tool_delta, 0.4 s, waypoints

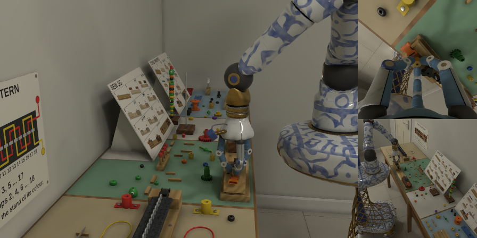R 151 418 976, 0 100 0, -14 0 99, 12, tips 0 -14 146, 11 8 146, -12 7 145. Base. Camera 503, 0 27 96, 100 1 0

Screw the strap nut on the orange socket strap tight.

R500501500500500522489t500519489i478492486m519483486 B500500500
